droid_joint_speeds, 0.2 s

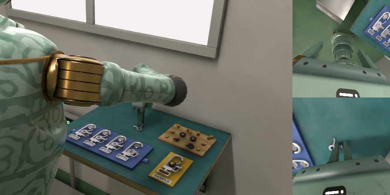R joints 75 41 -80 76 104 -96 -19, 556 -288 25, 0 0 -100, 99 -12 0, 15. L joints 128 29 -113 135 126 -79 121, 318 99 199, 0 0 -100, 1 -100 0, 110. Torso joints 305. Camera -477 -493 629, 89 16 -42, 21 -98 6

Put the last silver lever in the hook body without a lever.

[-0.02, -0.02, -0.03, -0.04, -0.04, 0.07, -0.04, 0.87, 0.00, 0.00, 0.00, 0.00, 0.00, 0.00, 0.00, 0.00, 0.000]
